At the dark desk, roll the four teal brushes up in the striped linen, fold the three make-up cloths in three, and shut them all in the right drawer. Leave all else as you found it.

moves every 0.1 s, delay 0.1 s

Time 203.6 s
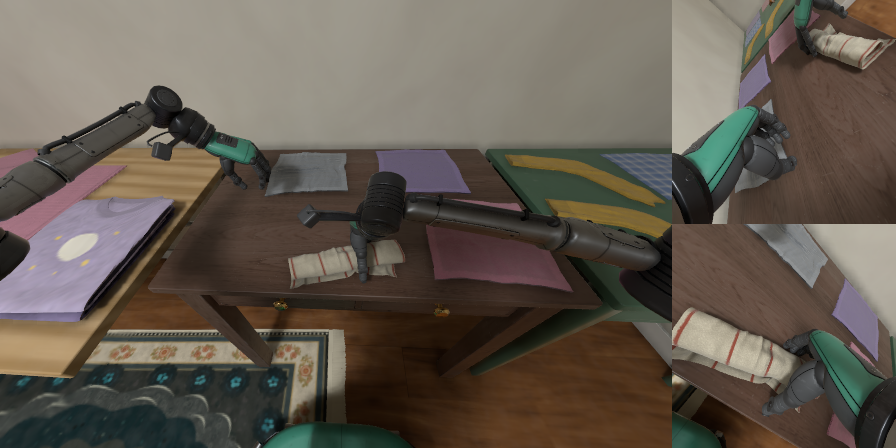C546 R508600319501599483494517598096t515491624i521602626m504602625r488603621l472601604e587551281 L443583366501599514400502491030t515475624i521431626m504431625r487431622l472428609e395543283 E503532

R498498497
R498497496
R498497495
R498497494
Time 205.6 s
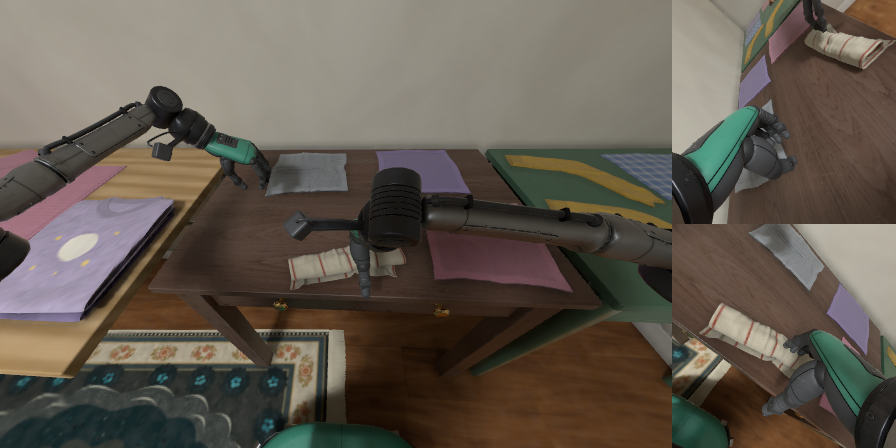C546 R507589306501599485491515598096t515491624i521602626m504602625r488603621l472601604e590547280 L443583366501599514400502491030t515475624i521431626m504431625r487431622l472428609e395543283 E503532

R499491501500498500500
R499492501500498500500
R500495502
R500497502501499500500
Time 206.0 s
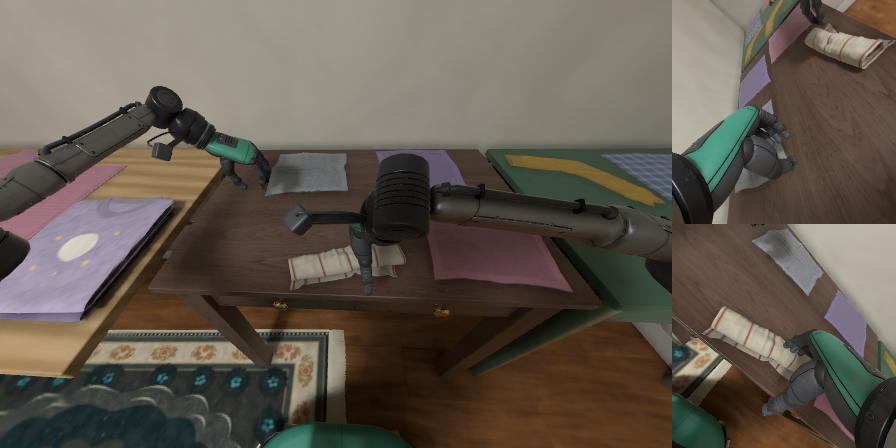C546 R508585306502599486488514598096t515491624i521602626m504602625r488603621l472601604e590546280 L443583366501599514400502491030t515475624i521431626m504431625r487431622l472428609e395543283 E503532

R499499502
R499500502
hold
hold
hold
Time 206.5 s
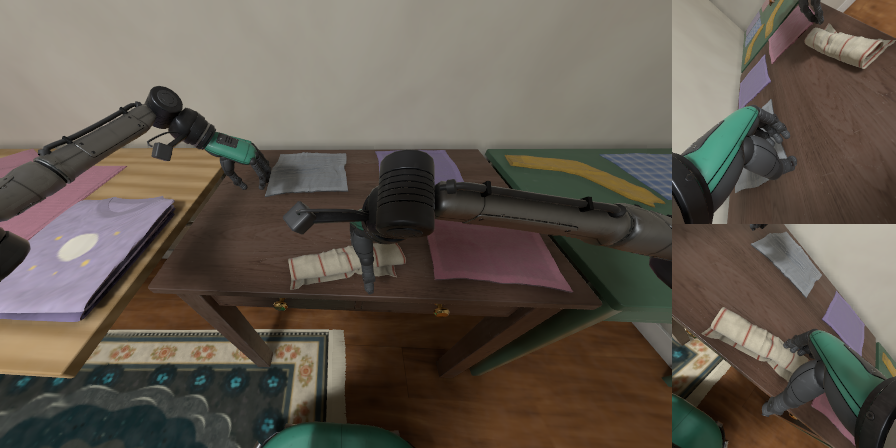C546 R508584306502599487488513598096t515491624i521602626m504602625r488603621l472601604e591545280 L443583366501599514400502491030t515475624i521431626m504431625r487431622l472428609e395543283 E503532

L499502503
L499502502 B501500500
L499502500 B503501500
L499502498 B505501500
L499503497 B507502500
L499503495 B508502500
